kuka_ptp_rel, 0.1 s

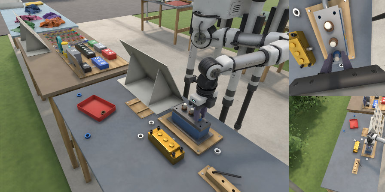R joints -109 96 93 132 87 83 68, 499 245 108, 0 -1 -100, -100 1 0, 28. Torso joints 673. Base. Camera 1037 599 639, -48 -66 -58, -81 58 0

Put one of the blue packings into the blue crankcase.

GRIP(37.9)
